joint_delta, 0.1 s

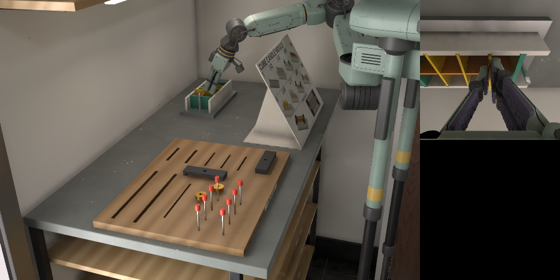R joints 61 122 -94 105 -72 56 -150, 800 -20 85, 41 11 -90, -25 97 1, 3. Torso joints 617. Base. Camera -240 1420 690, 53 -73 -42, -82 -58 -3

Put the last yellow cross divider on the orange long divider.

R500483501507477502512497 B500500500
